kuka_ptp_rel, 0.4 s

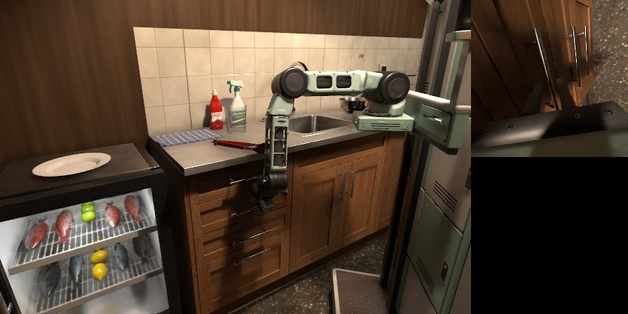R joints -26 80 12 94 -98 50 78, 692 44 62, 45 -47 -76, -54 54 -64, 30. Torso joints 735. Camera 478 1006 617, 27 -91 -32, -96 -28 -3

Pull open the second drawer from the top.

PTP_REL {A1 1.05, A2 3.24, A3 -1.50, A4 -3.80, A5 -1.54, A6 -1.80, A7 -0.19}
